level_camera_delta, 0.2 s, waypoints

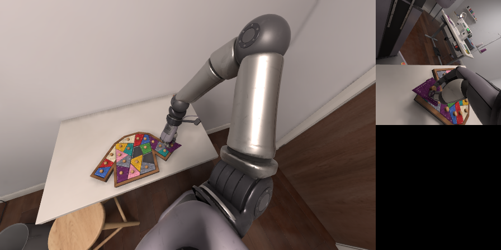R -74 517 250, 1 100 0, -58 0 -81, 3, tips 13 29 105, 13 51 105, 5 37 57, -8 34 51. Base. Head -40 55. Camera 602, 0 82 57, 100 0 0

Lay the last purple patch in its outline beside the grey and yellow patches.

R438503480500544501497t501506498i500495499m500500500r500500500 B500500500 E501500
